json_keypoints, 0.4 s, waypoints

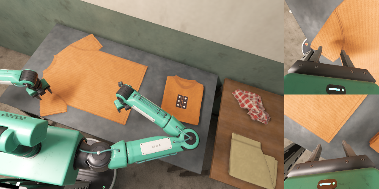R 386 -294 152, 1 0 -100, 61 -79 0, 68. L 392 213 110, 0 0 -100, 78 -62 0, 61. Base. Camera 8 -374 1175, 43 -1 -90, 16 -98 8
{"right": {"points": [385.5, -294.2, 272.3, 359.6, -258.9, 152.2, 413.0, -328.9, 152.4]}, "left": {"points": [392.2, 212.8, 229.9, 424.0, 188.2, 109.8, 360.5, 238.3, 110.0]}, "base": [0.0, 0.0, 0.000]}

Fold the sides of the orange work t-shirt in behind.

{"right": {"points": [375.5, -291.2, 227.9, 344.6, -268.9, 107.8, 408.1, -313.1, 108.1]}, "left": {"points": [360.9, 211.2, 197.1, 393.2, 195.1, 77.0, 327.6, 227.8, 77.3]}}
